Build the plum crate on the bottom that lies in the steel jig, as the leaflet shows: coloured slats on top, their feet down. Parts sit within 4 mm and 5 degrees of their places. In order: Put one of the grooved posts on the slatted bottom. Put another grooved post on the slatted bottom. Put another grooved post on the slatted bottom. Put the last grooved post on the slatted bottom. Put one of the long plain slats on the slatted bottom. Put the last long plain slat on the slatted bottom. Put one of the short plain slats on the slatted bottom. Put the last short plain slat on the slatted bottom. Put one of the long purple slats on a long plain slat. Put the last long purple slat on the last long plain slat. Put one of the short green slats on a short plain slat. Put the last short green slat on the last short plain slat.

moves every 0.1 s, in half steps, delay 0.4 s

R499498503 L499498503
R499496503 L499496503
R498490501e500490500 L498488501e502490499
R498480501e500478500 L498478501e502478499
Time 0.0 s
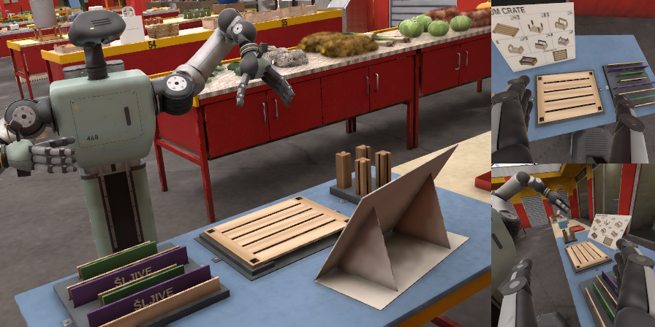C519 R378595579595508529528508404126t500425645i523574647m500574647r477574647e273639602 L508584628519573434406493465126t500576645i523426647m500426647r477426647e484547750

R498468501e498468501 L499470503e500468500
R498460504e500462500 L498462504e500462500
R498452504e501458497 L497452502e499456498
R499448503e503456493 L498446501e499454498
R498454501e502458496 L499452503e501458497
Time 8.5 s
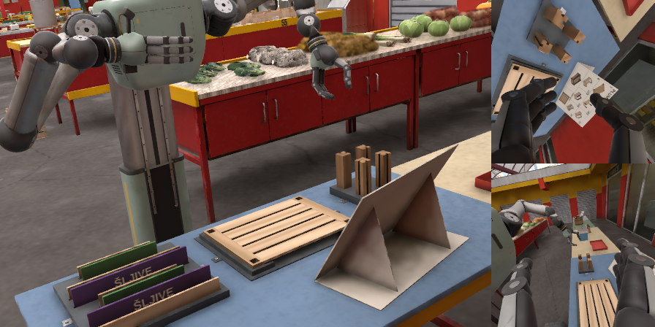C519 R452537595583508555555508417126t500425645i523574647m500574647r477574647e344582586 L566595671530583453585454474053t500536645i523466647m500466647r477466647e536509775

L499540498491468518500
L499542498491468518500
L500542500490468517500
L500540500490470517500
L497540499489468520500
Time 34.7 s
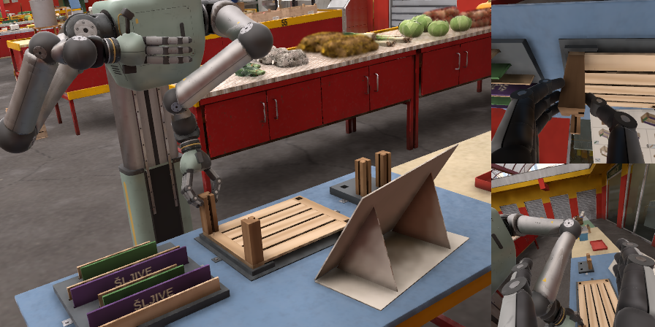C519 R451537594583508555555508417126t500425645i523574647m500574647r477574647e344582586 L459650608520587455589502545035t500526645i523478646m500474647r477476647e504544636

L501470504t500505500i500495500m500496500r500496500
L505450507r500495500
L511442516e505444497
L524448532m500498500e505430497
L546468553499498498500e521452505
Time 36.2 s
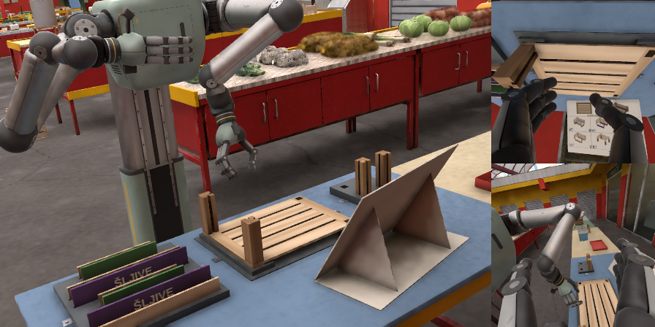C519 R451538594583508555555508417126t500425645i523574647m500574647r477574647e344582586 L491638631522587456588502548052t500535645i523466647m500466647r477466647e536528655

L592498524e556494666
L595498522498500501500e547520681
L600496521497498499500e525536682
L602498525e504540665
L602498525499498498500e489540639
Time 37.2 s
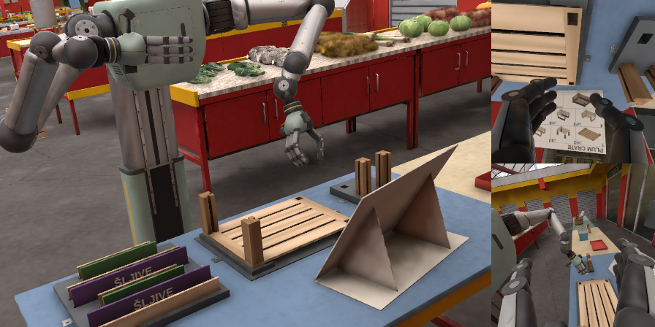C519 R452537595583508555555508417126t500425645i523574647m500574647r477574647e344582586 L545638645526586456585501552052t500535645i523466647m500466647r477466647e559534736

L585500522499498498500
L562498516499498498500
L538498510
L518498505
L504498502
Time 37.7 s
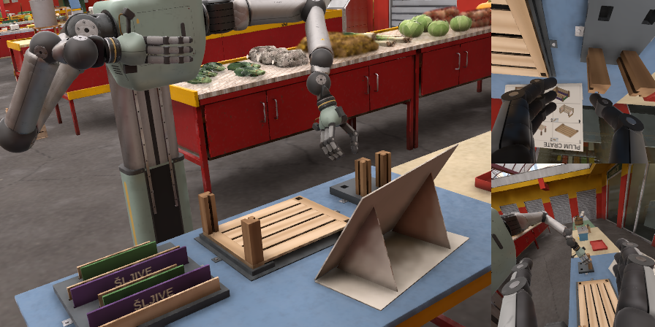C519 R452537595583508555555508417126t500425645i523574647m500574647r477574647e344582586 L572638651527585456585501553052t500535645i523466647m500466647r477466647e555535749

hold
hold
hold
hold
hold
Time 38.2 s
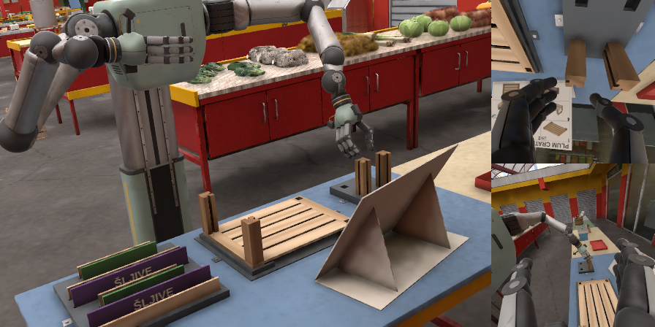C519 R452537595583508555555508417126t500425645i523574647m500574647r477574647e344582586 L580638653528585456584500554052t500535645i523466647m500466647r477466647e555535749

hold
L497496499
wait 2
L497502502m500501500r500501500
L498518501502498499500t500499500i500501500
L498536501501498497500
L500544500501500497500
L499544503
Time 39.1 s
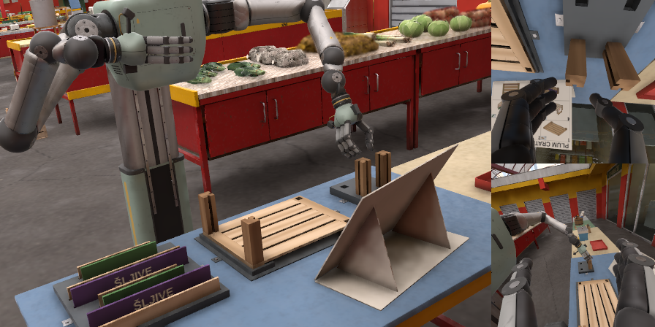C519 R452537595583508555555508417126t500425645i523574647m500574647r477574647e344582586 L580638653528585456584500554052t500535645i523466647m500466647r477466647e555535749

L498536501
L498526501
L498512501
L497504502
hold
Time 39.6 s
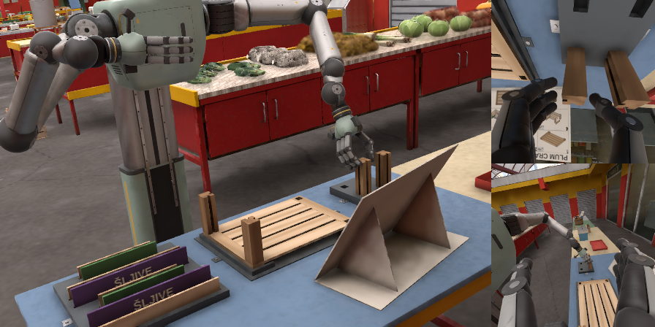C519 R452537595583508555555508417126t500425645i523574647m500574647r477574647e344582586 L580649653529585457584499554051t500535645i523467647m500467647r477467647e557538744

Lt500499500i500502500m500502500r500502500
Lt500495500i500505500m500505500r500505500
Li500505500m500506500r500506500
Lt500495500i500505500m500506500r500506500
Lt500495500i500505500m500506500r500506500
Lt500495500i500505500m500506500r500506500
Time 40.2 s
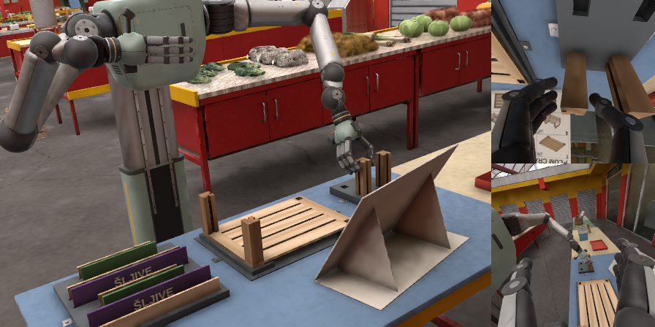C519 R452537595583508555555508417126t500425645i523574647m500574647r477574647e344582586 L580651653529585457584499554048t500534645i523469647m500469647r477468647e557539743

Lt500495500i500505500m500506500r500506500
Lt500499500i500505500m500506500r500506500
Li500501500m500501499r500501499
Lt500489497i500504499m500505498r500505498
Lt500478493i500509497m500510497r500510497
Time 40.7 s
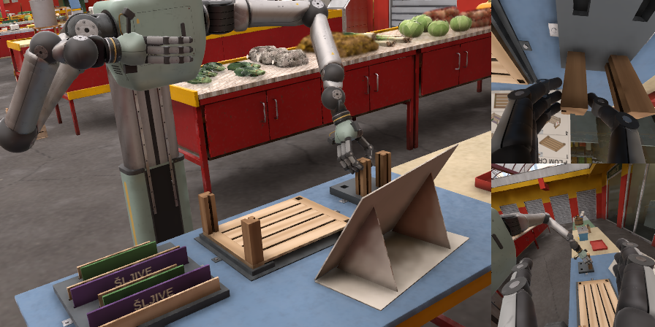C519 R452537595583508555555508417126t500425645i523574647m500574647r477574647e344582586 L580651653529585457584499554034t500528645i523476647m500477647r477476647e557539743

Lt500471488i500514495m500514495r500514495
L498494501t500473489m500515495
L498472501t500473489i500515495m500516495r500515495
L497450499
L495436496502504499500
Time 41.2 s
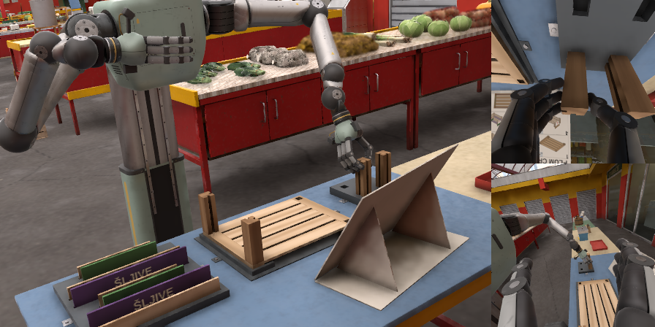C519 R452537595583508555555508417126t500425645i523574647m500574647r477574647e344582586 L580651653529585457584499554030t500526645i523478647m500478647r477478647e557539743

L494434492502510499500
L490456478500522500500
L486482469500530500500
L486494461500534500500
L484498463500536500500
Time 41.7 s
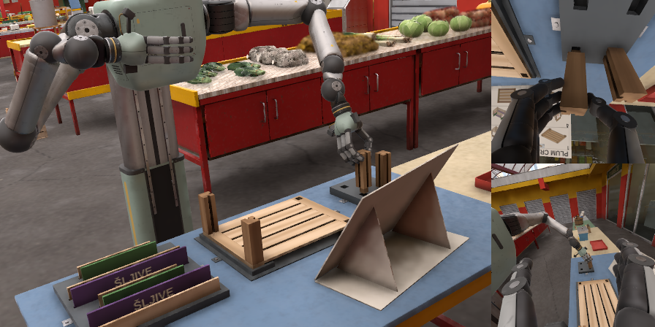C519 R452537595583508555555508417126t500425645i523574647m500574647r477574647e344582586 L580640652529585456585498553030t500525644i523478647m500479647r477478646e556535748

L483498465500538500500
L482496464500538500500
L484496463499536498500
L484496463497536499500
L484496463498536501500
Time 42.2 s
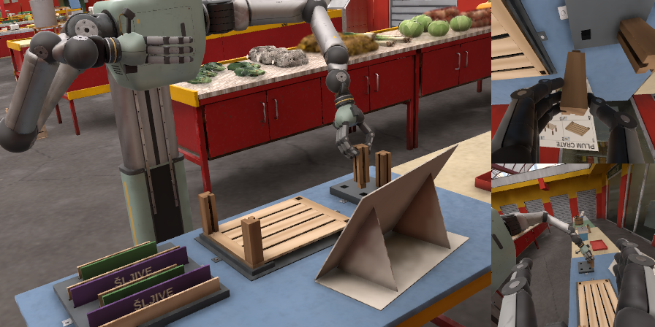C519 R452538595583508555555508417126t500425645i523574647m500574647r477574647e344582586 L576637643514586450597498525030t500525644i523478647m500479647r477478646e558535743

L484496463500536500500e511490446
L484496463500536500500e511490442
L484496463500536500500
L483498465500534500500
L484496463500534500500
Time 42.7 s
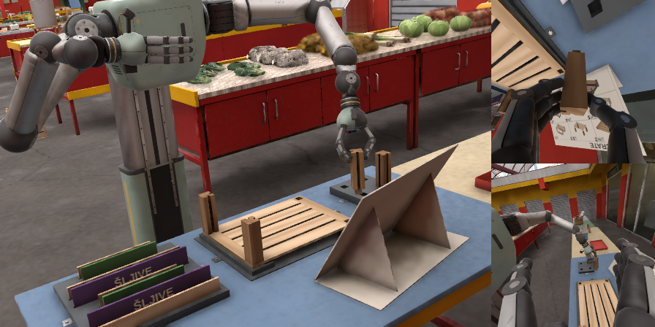C519 R452537595583508555555508417126t500425645i523574647m500574647r477574647e344582586 L572637632496585448600499491030t500525644i523478647m500479647r477478646e560534732

L484496463500536500500
L484496463500536500500
L484498463500536500500
L483498461500536500500
L483498461499536498500
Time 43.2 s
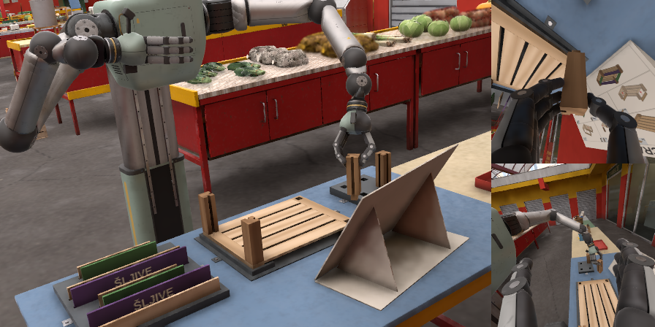C519 R452537595583508555555508417126t500425645i523574647m500574647r477574647e344582586 L567636622479585452591499458030t500525644i523478647m500479647r477478646e562534716

L484496463499536498500
L485496464500534500500
L486500466500530500500
L489512476500522500500
L492520488500512500500
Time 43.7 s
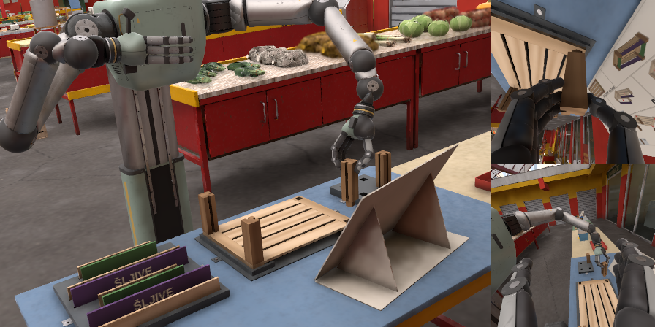C519 R452537595583508555555508417126t500425645i523574647m500574647r477574647e344582586 L563637611464585462571499429030t500525644i523478647m500479647r477478646e559533697

L496514498
hold
L501498504499500498500
L499498503
hold
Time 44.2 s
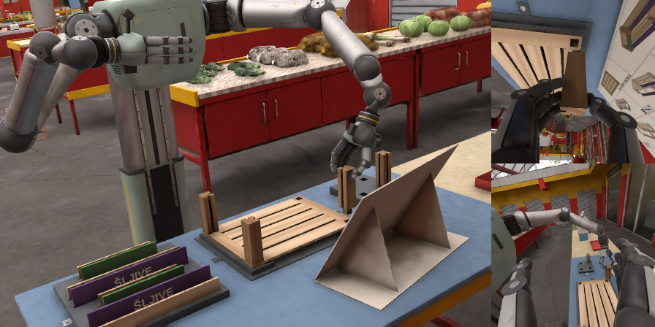C519 R451538594583508555555508417126t500425645i523574647m500574647r477574647e344582586 L560640604456585471554499416030t500525644i523478647m500479647r477478646e555536684

hold
hold
hold
hold
hold
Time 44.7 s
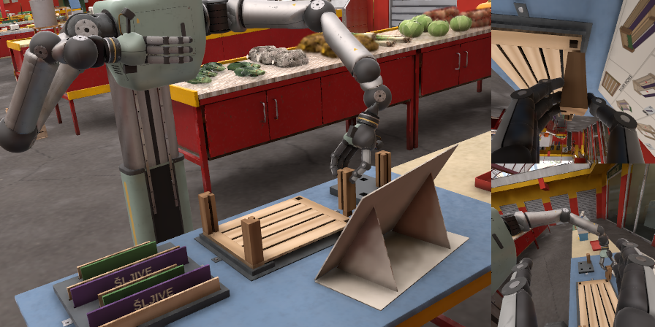C519 R452537595583508555555508417126t500425645i523574647m500574647r477574647e344582586 L561640604457585471554499416030t500525644i523478647m500479647r477478646e555536684

hold
L499498503
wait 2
L498496504
hold
L499498503
L501502504
L500506507503502501500
L500508507
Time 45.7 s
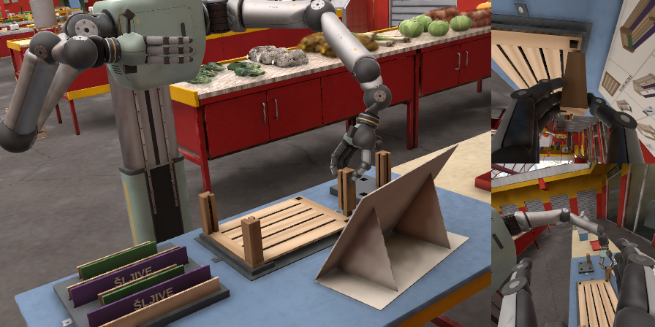C519 R452537595583508555555508417126t500425645i523574647m500574647r477574647e344582586 L561640604457585471554499416030t500525644i523478647m500479647r477478646e555535684

L502508506
L500506507502500499500
L500506507502502499500
L500508507
L499510506
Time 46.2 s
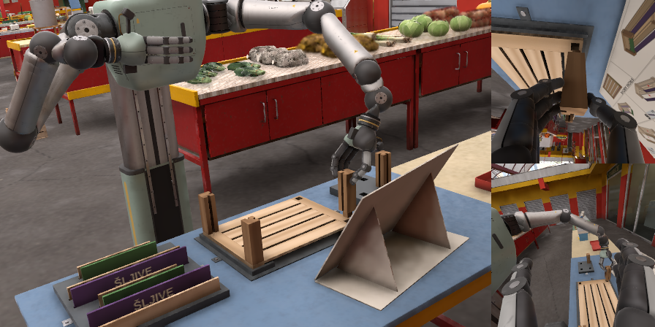C519 R452538595583508555555508417126t500425645i523574647m500574647r477574647e344582586 L561642605457586472554500416030t500525644i523478647m500479647r477478646e554537683

L499510506
L499508503
L498508501
L498508501
L499508503
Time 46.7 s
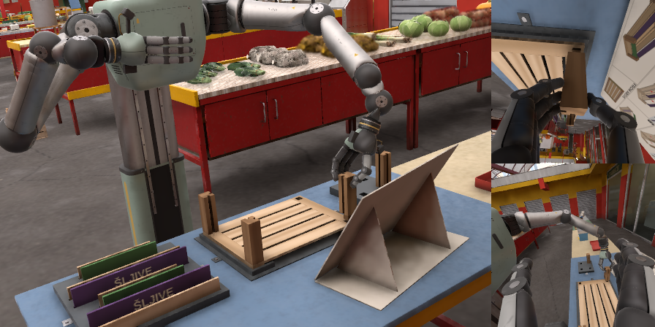C519 R452537595583508555555508417126t500425645i523574647m500574647r477574647e344582586 L561645606457586474553501415030t500525644i523478647m500479647r477478646e554538682

L499508503
L498510504
L498510504
L498508501
L498508501
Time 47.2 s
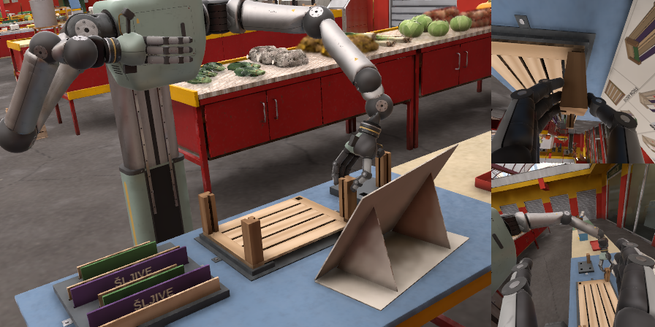C519 R452537595583508555555508417126t500425645i523574647m500574647r477574647e344582586 L562648606457586474553501415030t500525644i523478647m500479647r477478646e553540681

L499508503
L499504503
hold
hold
Lt500485495i500509497m500509498r500508498
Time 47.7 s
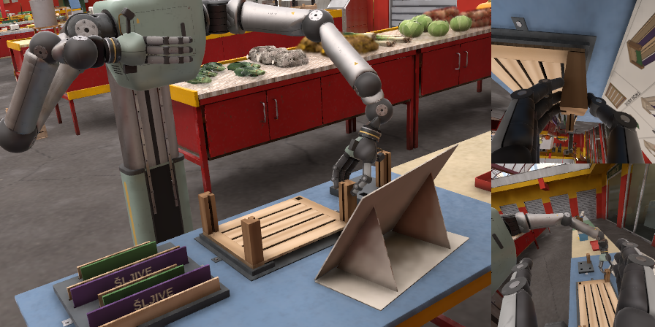C519 R452537595583508555555508417126t500425645i523574647m500574647r477574647e344582586 L562651606457586473553501415030t500525644i523478647m500479647r477478646e553543680

Lt500499500i500501500m500501500r500501500
Lt500501500i500499500m500499500r500499500
hold
Lt500500499i500499500m500499500r500499500
Lt500501500i500499500m500499500
L497500502t500504500i500496500m500496500r500496500
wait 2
Lt500501500i500498500m500497500r500497500
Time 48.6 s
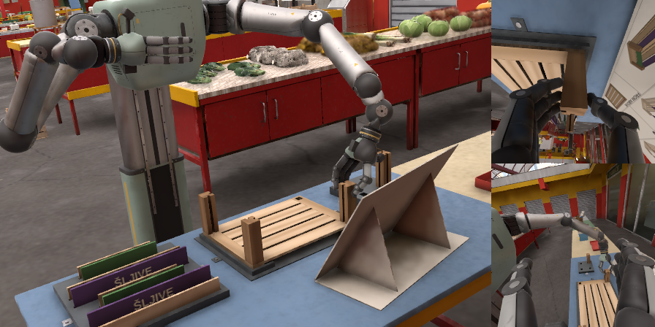C519 R452537595583508555555508417126t500425645i523574647m500574647r477574647e344582586 L562651606457586473553500415034t500528644i523476647m500476647r477476647e552543680

L499486503t500502501i500497500m500496500r500496500
L499460503t500505501i500494500m500493500r500494500
L503442508502496499500
L508440519502488499500t500503500
L515454533500480500500
